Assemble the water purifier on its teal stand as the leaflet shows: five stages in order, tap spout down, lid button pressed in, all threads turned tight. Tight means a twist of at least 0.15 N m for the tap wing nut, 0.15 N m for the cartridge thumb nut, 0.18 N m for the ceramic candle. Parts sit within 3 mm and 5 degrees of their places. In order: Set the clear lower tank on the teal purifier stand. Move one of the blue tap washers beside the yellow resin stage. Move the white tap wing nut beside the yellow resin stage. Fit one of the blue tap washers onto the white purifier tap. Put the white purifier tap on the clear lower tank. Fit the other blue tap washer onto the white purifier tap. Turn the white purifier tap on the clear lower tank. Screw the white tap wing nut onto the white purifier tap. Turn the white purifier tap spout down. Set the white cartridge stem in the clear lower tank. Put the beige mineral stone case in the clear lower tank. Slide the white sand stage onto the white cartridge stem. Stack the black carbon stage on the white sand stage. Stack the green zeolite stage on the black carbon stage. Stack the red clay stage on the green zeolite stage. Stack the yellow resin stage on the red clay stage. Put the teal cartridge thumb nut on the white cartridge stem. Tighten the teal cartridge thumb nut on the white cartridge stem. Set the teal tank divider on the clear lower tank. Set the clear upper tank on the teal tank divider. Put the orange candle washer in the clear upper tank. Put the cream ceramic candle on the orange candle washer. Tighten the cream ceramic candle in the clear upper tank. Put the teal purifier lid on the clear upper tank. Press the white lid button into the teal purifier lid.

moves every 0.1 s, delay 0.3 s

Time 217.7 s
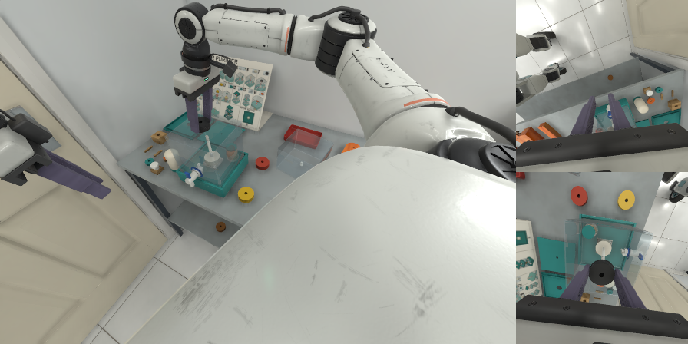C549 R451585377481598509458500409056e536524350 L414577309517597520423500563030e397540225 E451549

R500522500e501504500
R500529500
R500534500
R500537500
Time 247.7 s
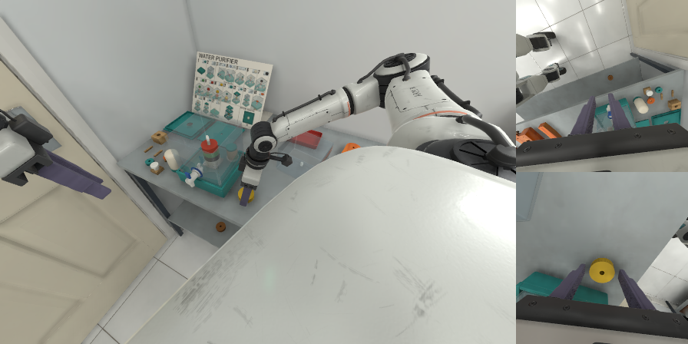C549 R486637346479598504480499402077e568538346 L414578309517597520423500563030e397540225 E451549

R500500500500500500494
hold
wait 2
R500500500500500500494
hold
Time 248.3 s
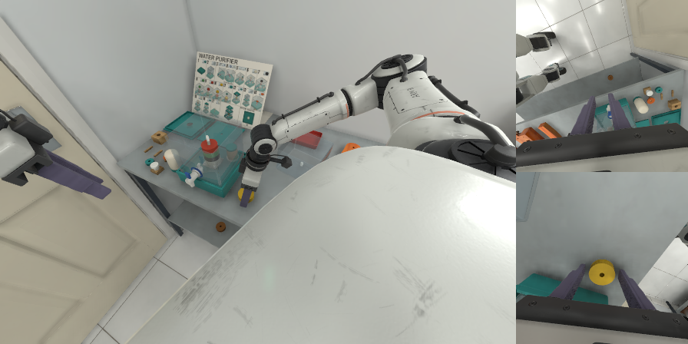C549 R486638346479598504480500402077e567538346 L414578309517597520423500563030e397540225 E451549

R500500500500500500494
hold
R500500500500500500494
hold
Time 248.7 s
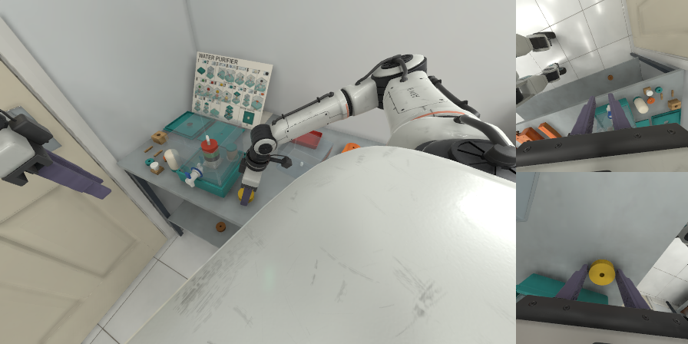C549 R486638346479598504480500402065e567538346 L414578309517597520423500563030e397540225 E451549

R500500500500500500494
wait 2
R500490500
R500479500
R499465500
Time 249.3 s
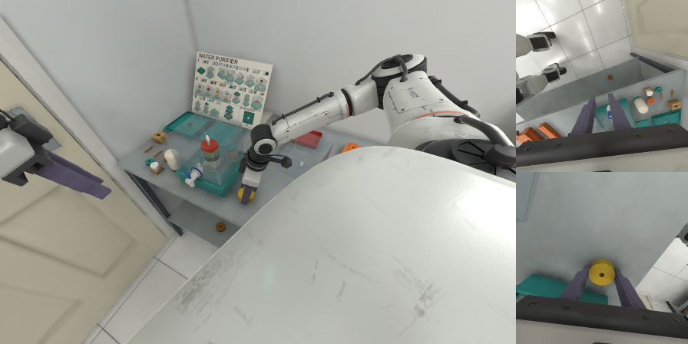C549 R486638346479598504480500402056e567538346 L414578309517597520423500563030e397540225 E451549

R499455501
R498449502
R497448502500501499500e505487498 Le500501500
R496447503e502486499
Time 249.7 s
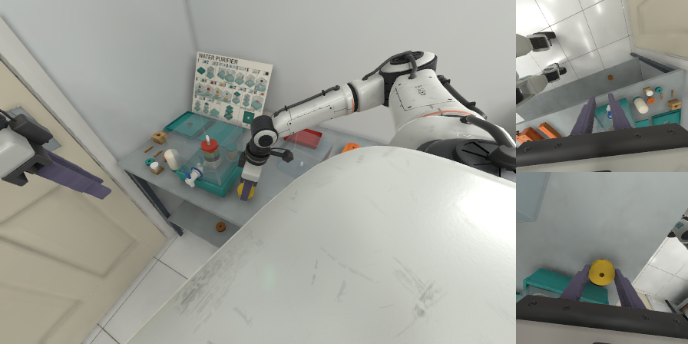C549 R486630346479598504480500402056e570536345 L414578309517597520423500563030e397540225 E451549

R496447503e500489500
R496447503e499488500
R496447504500501500500
R492448507500502500500
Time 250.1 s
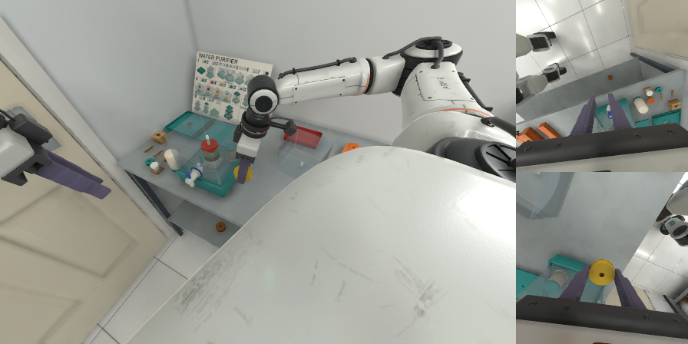C549 R485606347479598505479500402056e573531343 L414577309517597520423500563030e397540225 E451549

R487451511500502500500
R478459518500503500500
R470468525500505500500
R464480531500506500500
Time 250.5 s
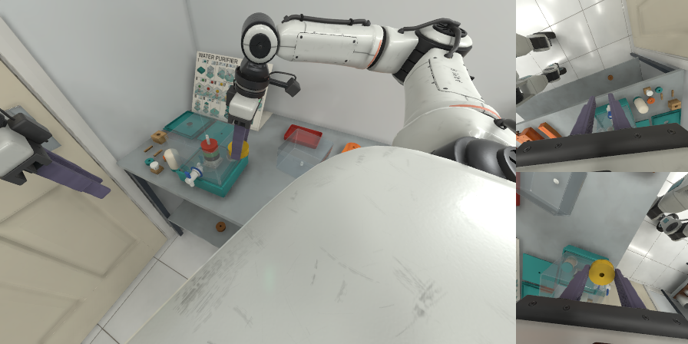C549 R483586349479598505478500402056e571525344 L414577309517597520423500563030e397540226 E451549

R460491534501507500500e457487507
R459499535501507500500e457488504
R460506535501507501500
R464518532501507501500
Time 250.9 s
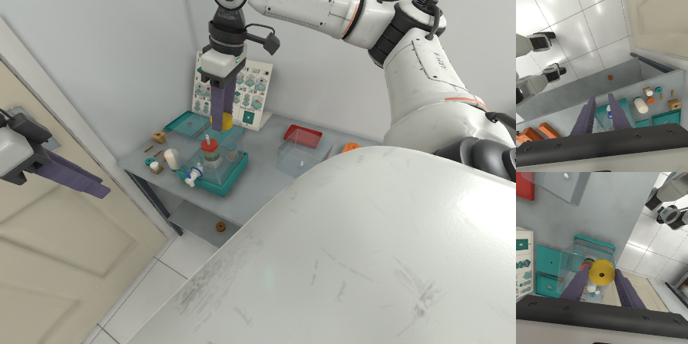C549 R470568359480598505472499404056e557519348 L414577309517597520423500563030e397540226 E451549

R470527527502505501500
R480527518502503501500
R489522510501502501500
R496513505
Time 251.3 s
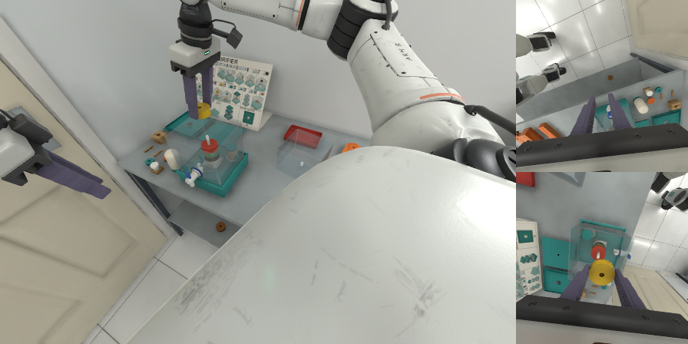C549 R453571374481598506462499408056e537517349 L414577309517597520423500563030e397540225 E451549

hold
hold
hold
hold
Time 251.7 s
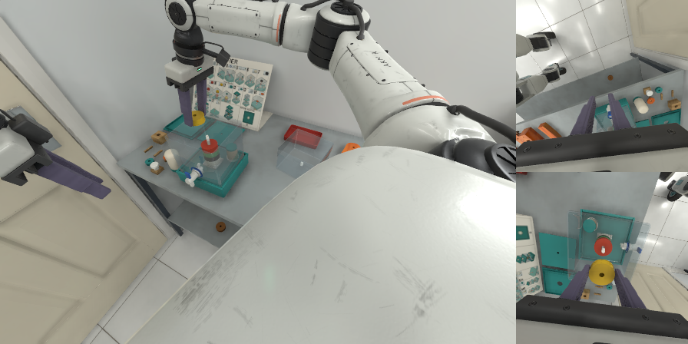C549 R447580379481598508459499409056e531520349 L414577309517597520423500563030e397540225 E451549

R507506498
R513513495
R515521494
R514526494e515507502
R508524496
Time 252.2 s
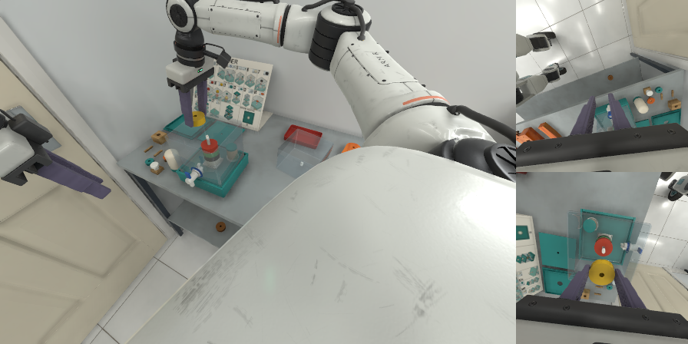C549 R448581379481598508459499409056e533521349 L414577309517597520423500563030e397540225 E451549

R503518499
R501520500
R500522500
R500519500
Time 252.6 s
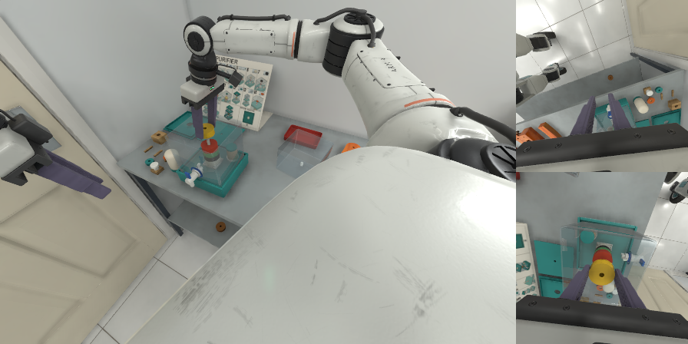C549 R454590376481598508459500409056e539524350 L414577309517597520423500563030e397540225 E451549

R500513500
R500507500
hold
hold
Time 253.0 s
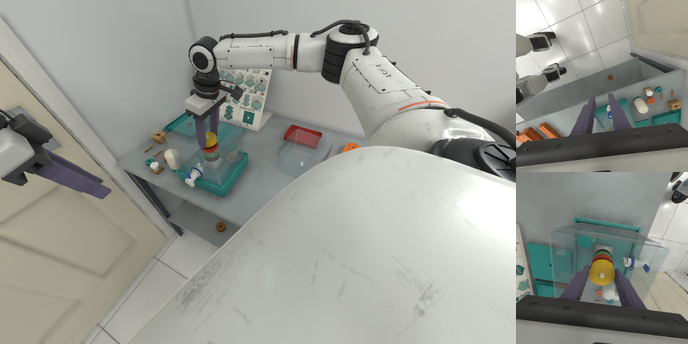C549 R454599376481598508459499409056e539528350 L414577309517597520423500563030e397540225 E451549

R500500500500500500511
hold
hold
hold
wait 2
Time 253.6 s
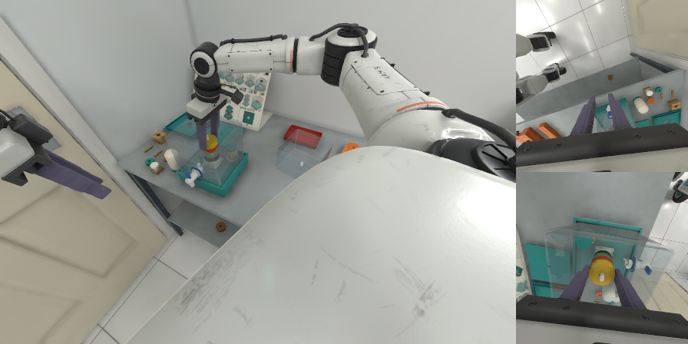C549 R454602376481598508459500409056e539528351 L414577309517597520423500563030e397540225 E451549

R500499500
R500491500
R500480501
R500469500e499486499
R501461499e501483498
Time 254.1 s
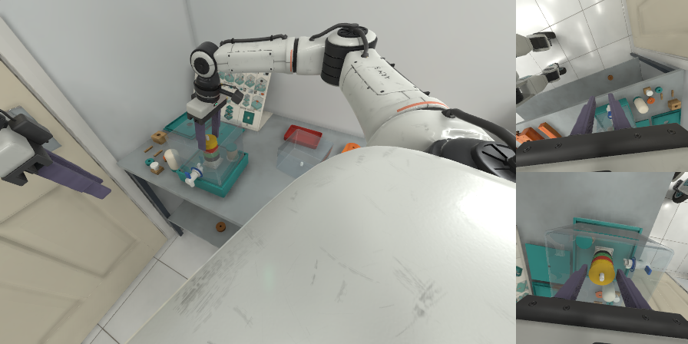C549 R454601376481598508459500409067e539528351 L414577309517597520423500563030e397540225 E451549

R504457494e503483498
R509461488
R516475476
R523490466500501500500
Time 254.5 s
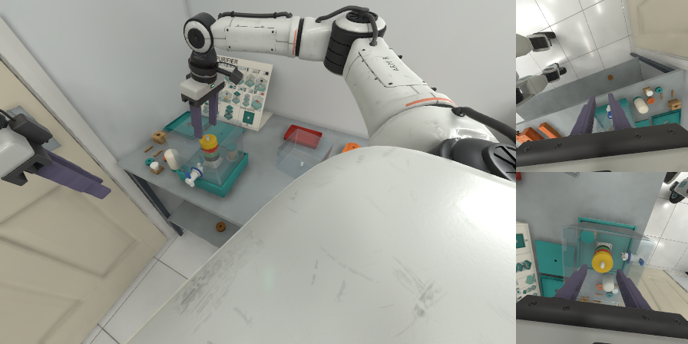C549 R454586376480598508459500409067e539523350 L414577309517597520423500563030e397540225 E451549

R526499462
R525501464
R520502471499500499500
R514502479e512498497
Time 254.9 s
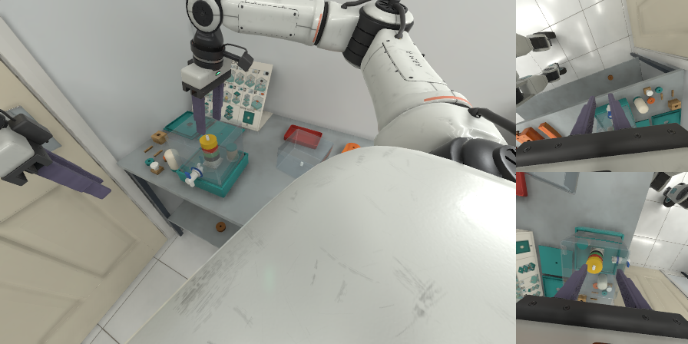C549 R462577365480598509458500409067e548520349 L414577309517596520423500563030e397540225 E451549

R507501488
hold
hold
hold
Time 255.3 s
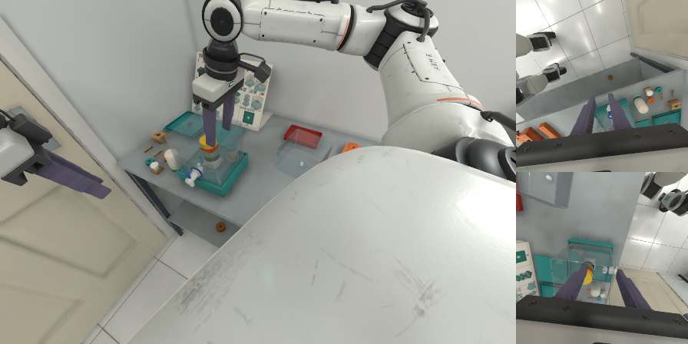C549 R470578353481598509458500409067e557520348 L414577309517597520423500563030e397540225 E451549

B503500504
B511500513
B523501527
B534501541
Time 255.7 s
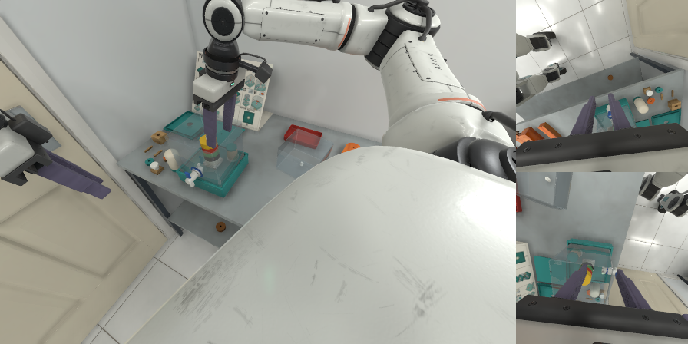C549 R470578353481598509458500409067e558520348 L414577309517597520423500563030e397540226 E451549

R497502500 L497502500 B543502553
R498501500 L498501499 B551503562
R498500500 B556503569
B558504572
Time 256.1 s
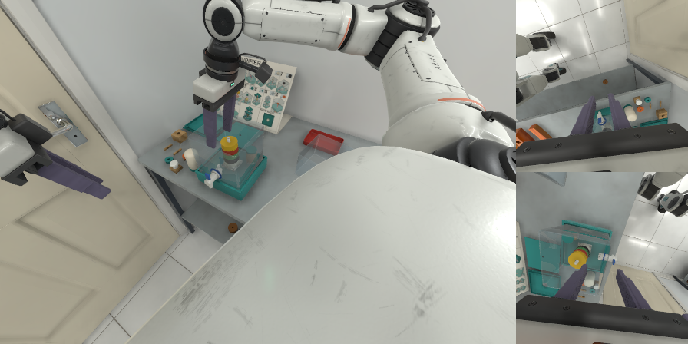C549 R470578353481598509458500409067e557520348 L414577309516597520422500563030e397540226 E451549

B558504572
B556504569
B551503563
B543503554
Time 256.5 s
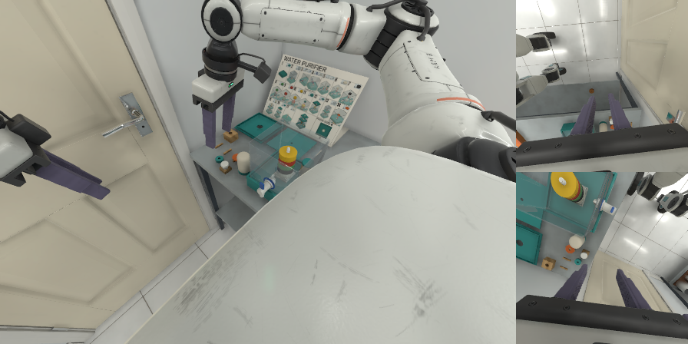C549 R470578353481598508458500409067e563520344 L414577308517597520423500563030e400540226 E451549

B534502544
B524501531
R502499499 L502499500 B513500516
R503499500 B504500503
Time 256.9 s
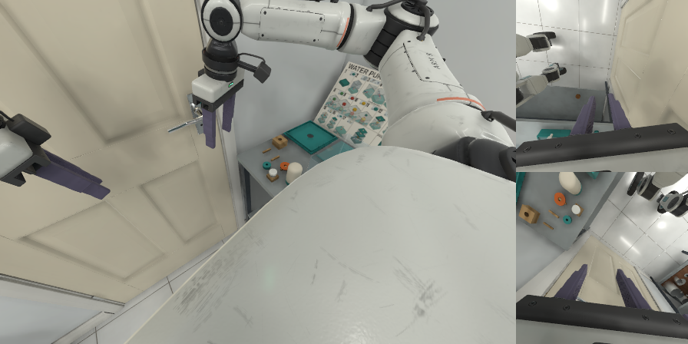C549 R470578353481598508458500409067e561520345 L414578308517596520423501563030e399540225 E451549

B499500495
L501499500 B499500489
B500500484
B501500480
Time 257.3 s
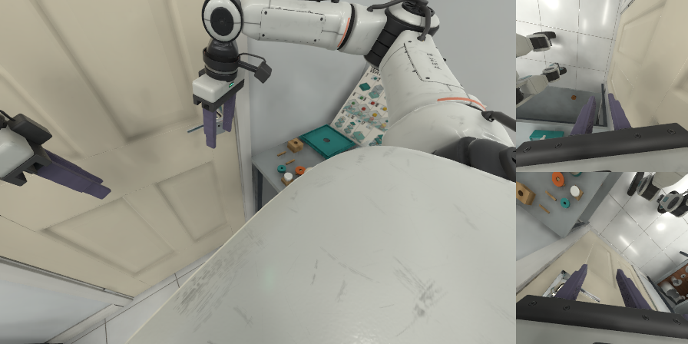C549 R470578353481598509458500409067e557520348 L414577309517596520423501563030e397540225 E451549

R501501500 B501499475
R501500500 B500499469
L501500501 B500500464
R501500500 B500501460
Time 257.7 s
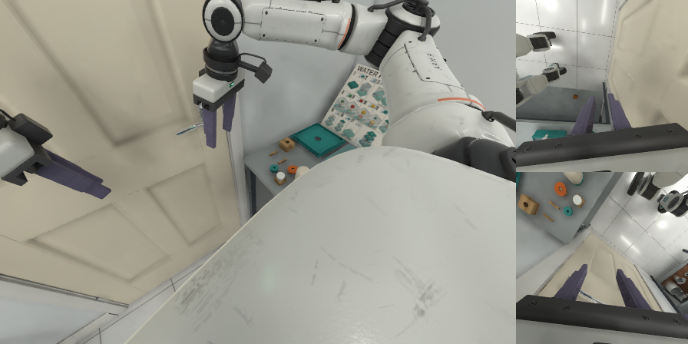C549 R470578353481598509458500409067e556520348 L414577309517597520423500563030e397540224 E451549

B500500455
B500500451
B500500447
B500500442
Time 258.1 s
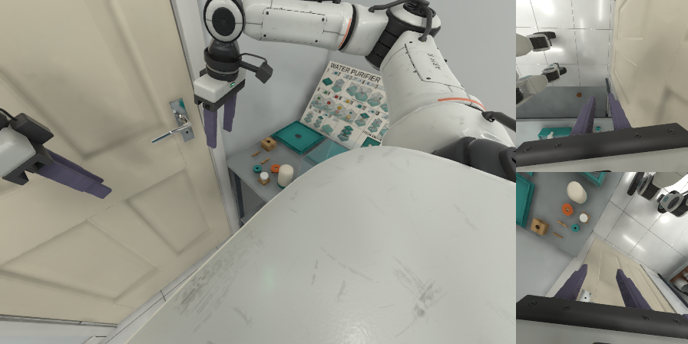C549 R470578353481598509458500409067e556520349 L414577309517597520423500563030e397540224 E451549

B500500438
B500500435
R501500500 B500500432
B500500429
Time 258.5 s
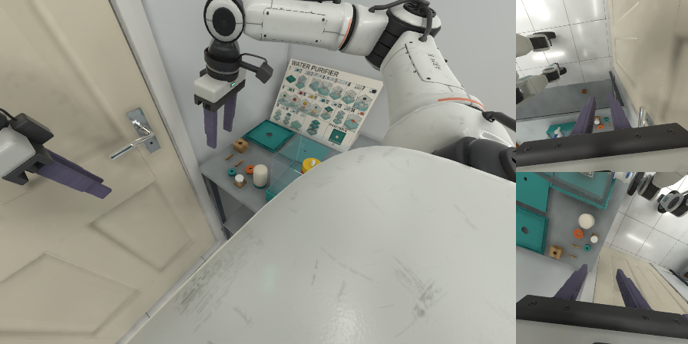C549 R470578353481598509458500409067e555520349 L414577309517597520423500563030e397540223 E451549

B500500426
L501500501 B500500423
B500500421
B500500419
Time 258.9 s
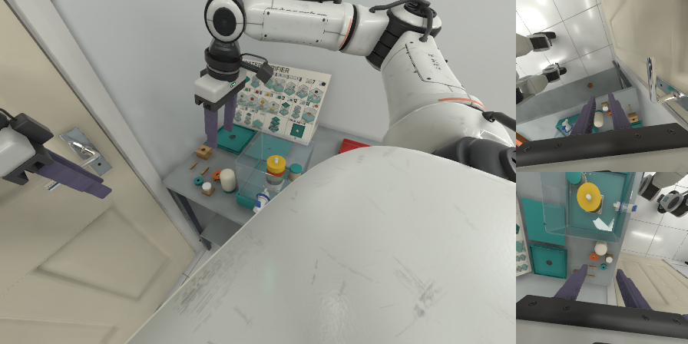C549 R471578353481598509458500409067e555520349 L414577309517597520423501563030e397540223 E451549

B500500418
B500500417
B500500416
R500500500500501500500 B500500415
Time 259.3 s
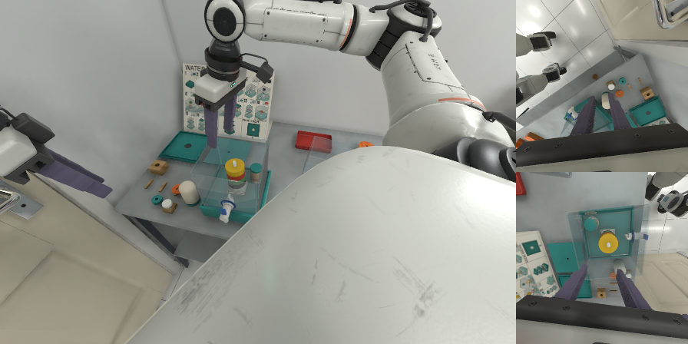C549 R471578353481598509458500409067e558520348 L414577309517597520423501563030e398540226 E451549

B500500414
B500500414
B500500415
B500500416
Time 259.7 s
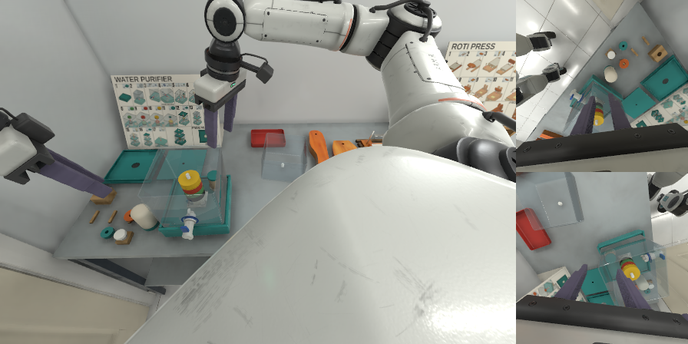C549 R471578353481598509457500410067e558520348 L414577309517597520423501563030e398540226 E451549

B500500417
B500500419
B500500420
B500500422
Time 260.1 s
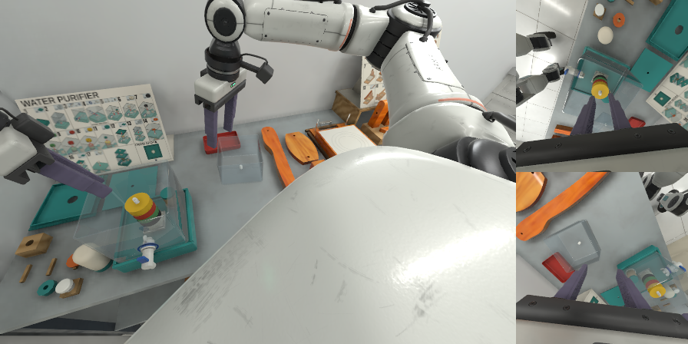C549 R471578353481598509457500410067e554520349 L414577309517597520423501563030e398540222 E451549

B500500424
B500500427
B500500430
B500500433
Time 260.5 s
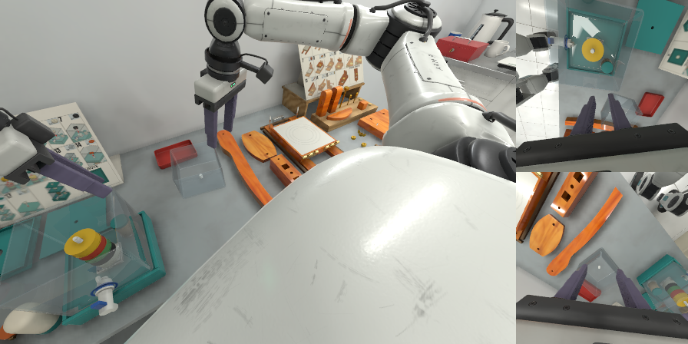C549 R471578353481598509457500410067e555520349 L414577309517597520423501563030e397540223 E451549

B500500436
B500500440
L499500499 B500500444
B500500448
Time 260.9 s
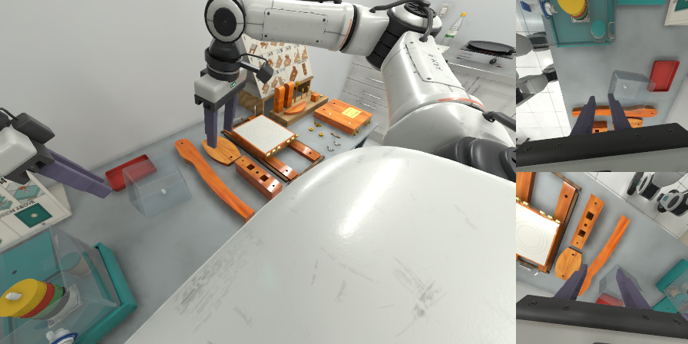C549 R471578353481598509457500410067e555520349 L414577309517597520423501563030e397540223 E451549

B500500453
R499500500 B500500457
B500500462
B500500466
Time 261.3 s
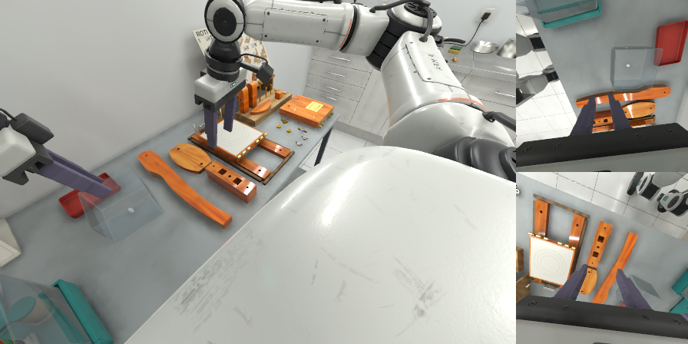C549 R471578353481598509457500410067e556520348 L414577309517597520423500563030e397540224 E451549

B500500471
B500500476
B500500482
R499500500500499500500 L499500499 B500500487
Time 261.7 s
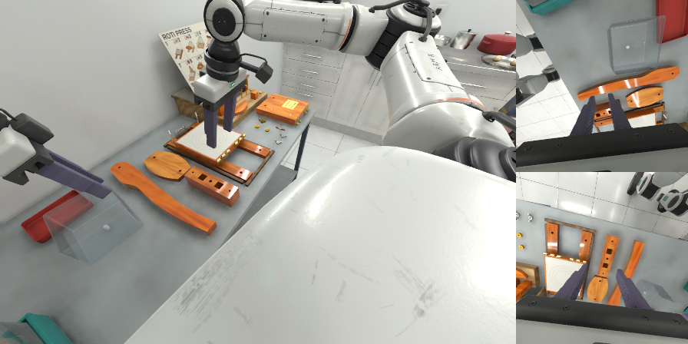C549 R470578353481598509457500410067e557520348 L414577309517597520423500563030e397540224 E451549

B500500492
hold
hold
hold
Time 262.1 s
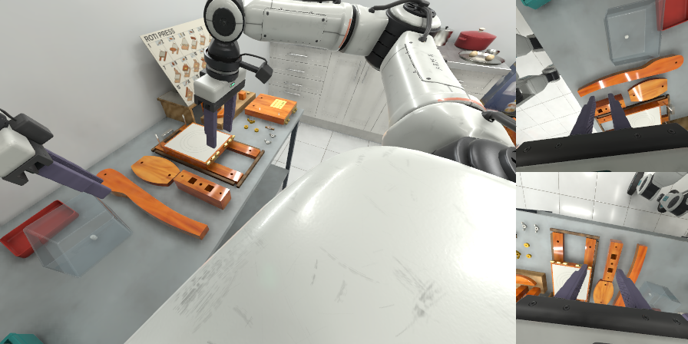C549 R470578353481598509458499409067e558520348 L414577309517597520423500563030e397540225 E451549

E506500
E524500
E551500
E580500
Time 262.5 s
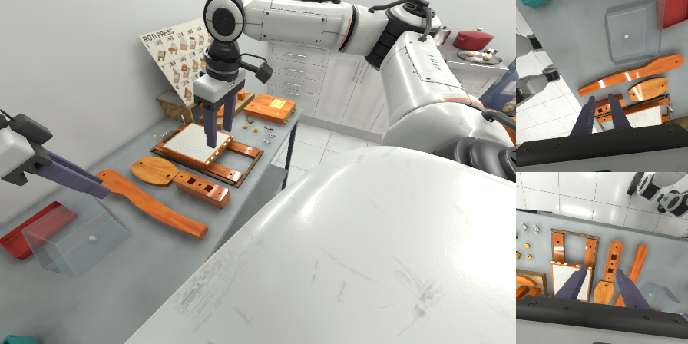C549 R470578353481598509458500409067e558520348 L414577309517597520423500563030e397540226 E451549

E608500
E632500
E650501
E662501
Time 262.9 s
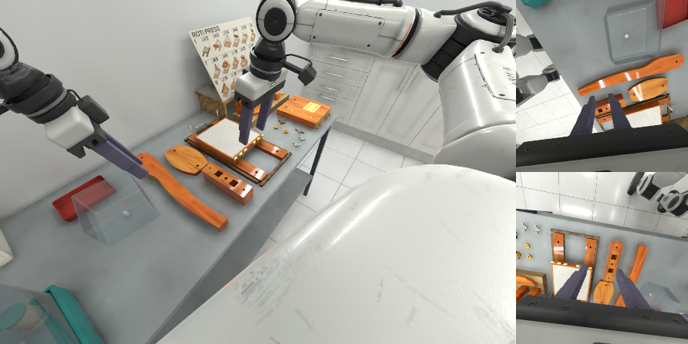C549 R499578356483598513438500422067e584520330 L434577326521597516439500580030e399540249 E465549

E666501
E663501
E653501
E637500
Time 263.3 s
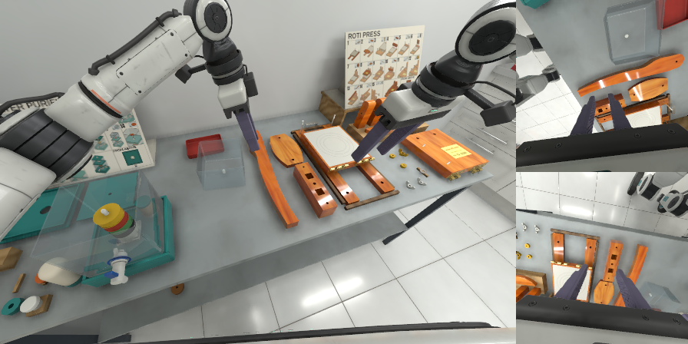C549 R575578329494598520403500475067e626520257 L505577345526597500500500600030e430540305 E502549

E614500
E586500
E555500
hold
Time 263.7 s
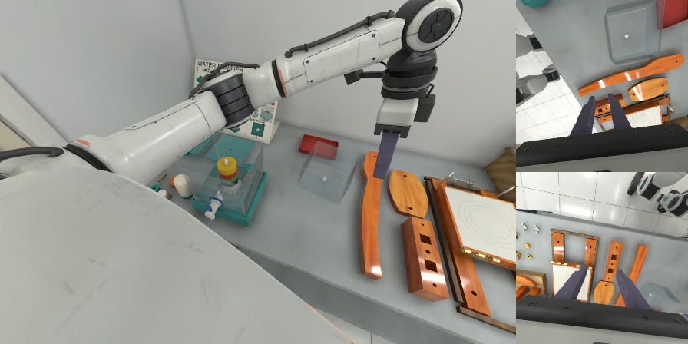C550 R618578261508598520408500540067e615520173 L573577316520597484561500579030e490540331 E540549

hold
hold
hold
hold
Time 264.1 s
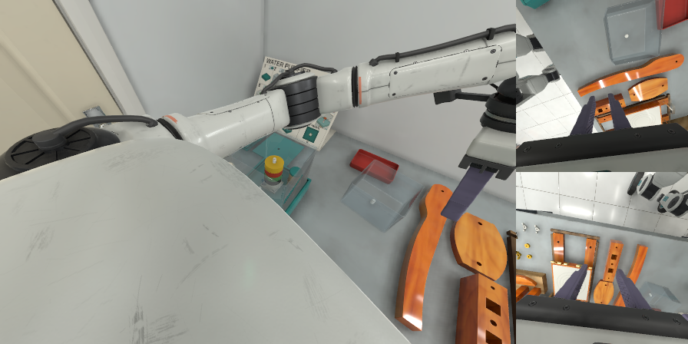C550 R622578231513598517421500561067e598520146 L592577295516597479579500562030e514540330 E554549

hold
L500500502500499500500
L500500510500496501500
L499500522499491501500
L494500537499484502500
L487501547498477502500
L478500549498473503500
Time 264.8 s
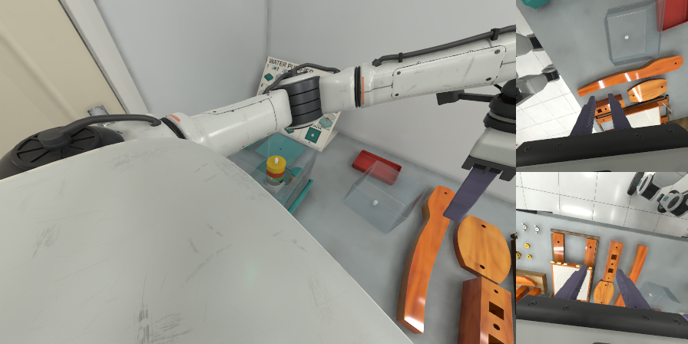C550 R622578230513598517421500562067e597520145 L592577296516597480578501563030e514540330 E554549

L470500546498471504500
L463500539498471504500
L456501533498471504500e457505524
L453500529498471503500e452502523
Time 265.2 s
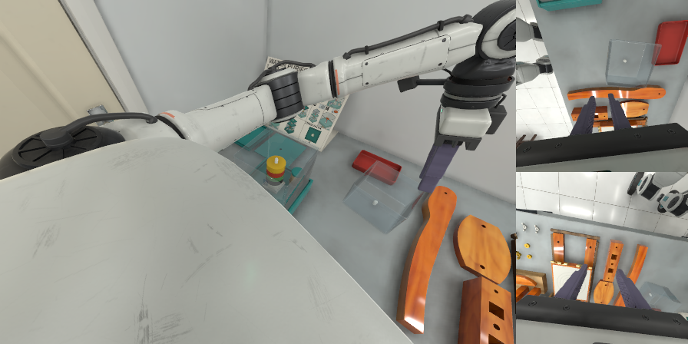C550 R622578230513598517421499561067e597520145 L586577315519597482554505584030e505541338 E554549

L451500528498471504500e451496520
L451500527497472504500e451494516
L451500527497472504500e453497511
L451500527497471504500e455498507
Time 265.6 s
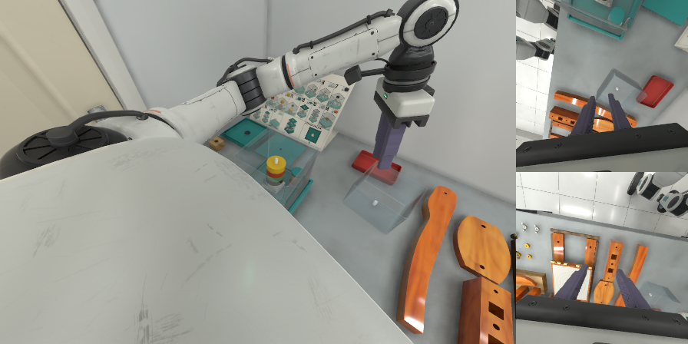C550 R622578230513598517421499561067e597520145 L568578330521597488511509599030e486544348 E554549

L451501527497471505500e455497504
L451501527498472504500e455496501
L451500527498472504500e454492499
L450500527497471504500
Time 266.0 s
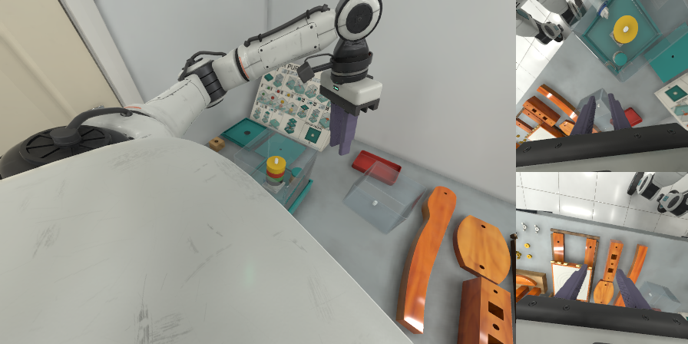C550 R622578230513598517421499561067e597520145 L547578342520598494467513594030e464543354 E554549

L450500527497471504500
L450500526498472504500
L451500526498472504500
L451500527498471504500
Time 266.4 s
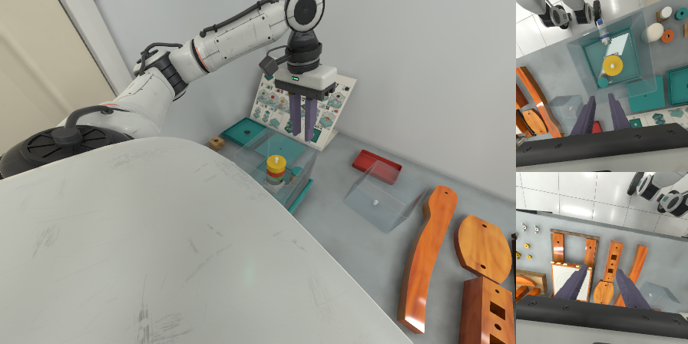C550 R622578230513598517421499562067e597520145 L527577353517598498434513574030e443539353 E554549

L450501527498471504500
L450505525498472504500
L450509523498473504504
L450515519498474504500
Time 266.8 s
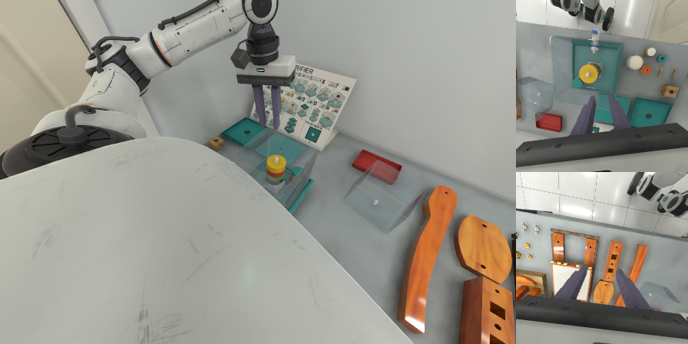C550 R622577230513598517421499561067e597520145 L503577366512599501406511533030e426535348 E554549

L452521515498476503509
L455529510499479502500
L458535506499482502505
L462540501499486502500
